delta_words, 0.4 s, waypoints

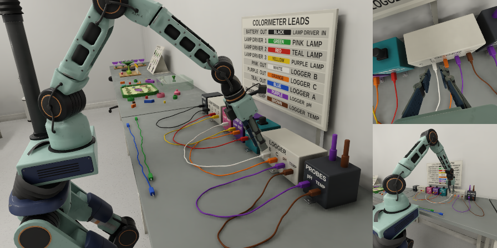R 210 391 875, 41 90 11, 27 0 -96, 30. Base. Camera 1266, -2 33 94, 100 7 0

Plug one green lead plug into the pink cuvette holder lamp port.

R left 8 up 20 near 2 tipaway 0
